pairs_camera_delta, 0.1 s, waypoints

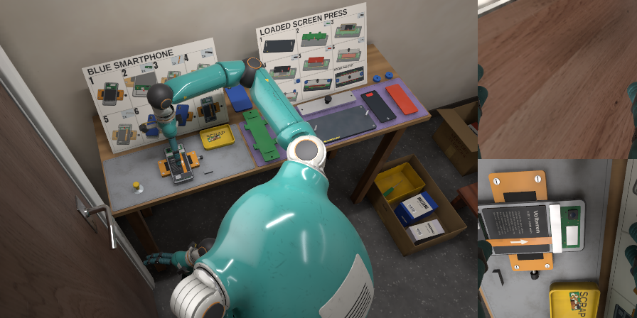R -216 -47 1254, 0 54 84, -34 -79 51, 126, tips 0 -71 147, 12 72 147, -12 72 147. L -254 390 1304, -70 47 53, 67 70 26, 126, tips 0 75 145, 12 -74 147, -12 -74 147. Base. Camera 1903, 1 -54 -84

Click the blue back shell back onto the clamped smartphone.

R: position x=+1 y=-1 z=+0 rotation rx=+0.1 ry=+0.0 rz=+0.2 thumb thumb_x=+0 thumb_y=+1 thumb_z=-1 index index_x=+0 index_y=-3 index_z=+0 middle middle_x=+0 middle_y=-3 middle_z=+0 | L: rotation rx=-0.2 ry=-0.1 rz=+0.3 | base forward=+0 left=+0 turn_left=+0.0
